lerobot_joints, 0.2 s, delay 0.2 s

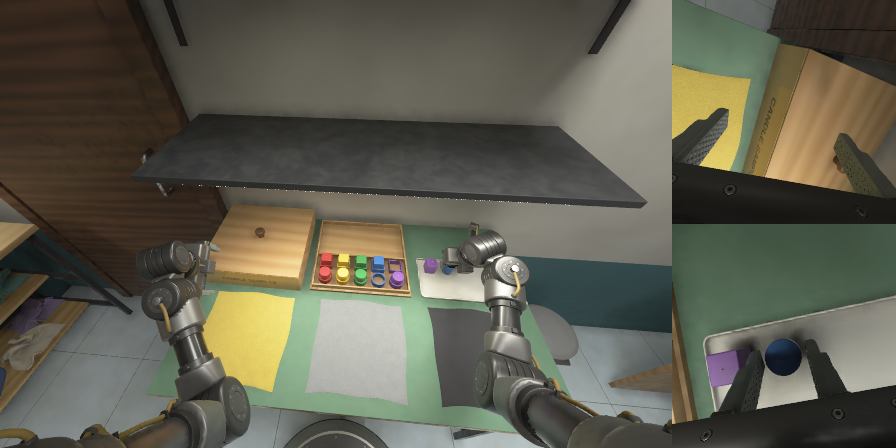R joints 22 8 18 82 -38 -81 25, 614 -378 829, 41 -4 -91, -8 -100 0, 43. L joints 16 -8 28 112 -11 -97 -108, 540 355 902, 48 0 -88, 88 0 48, 110. Torso joints 818. Base. Head 0 46. Camera 131 0 1515, 70 0 -72, 0 -100 0
{"right_j1.pos": 22.4, "right_j2.pos": 7.7, "right_j3.pos": 17.8, "right_j4.pos": 82.4, "right_j5.pos": -38.4, "right_j6.pos": -80.6, "right_j7.pos": 24.6, "right_grip.pos": 39, "left_j1.pos": 15.7, "left_j2.pos": -8.4, "left_j3.pos": 27.6, "left_j4.pos": 111.9, "left_j5.pos": -10.9, "left_j6.pos": -96.8, "left_j7.pos": -108.2, "left_grip.pos": 100, "t1.pos": 817.7, "forward.pos": 0.0, "left.pos": 0.0, "turn_left.pos": 0.0, "pan.pos": 0.0, "tilt.pos": 45.9}

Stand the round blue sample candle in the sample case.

{"right_j1.pos": 22.2, "right_j2.pos": 7.9, "right_j3.pos": 17.8, "right_j4.pos": 82.1, "right_j5.pos": -39.3, "right_j6.pos": -79.6, "right_j7.pos": 25.7, "right_grip.pos": 35, "left_j1.pos": 15.7, "left_j2.pos": -8.4, "left_j3.pos": 27.6, "left_j4.pos": 111.9, "left_j5.pos": -10.9, "left_j6.pos": -96.8, "left_j7.pos": -108.2, "left_grip.pos": 100, "t1.pos": 817.7, "forward.pos": 0.1, "left.pos": 0.0, "turn_left.pos": 0.0, "pan.pos": 0.0, "tilt.pos": 45.9}
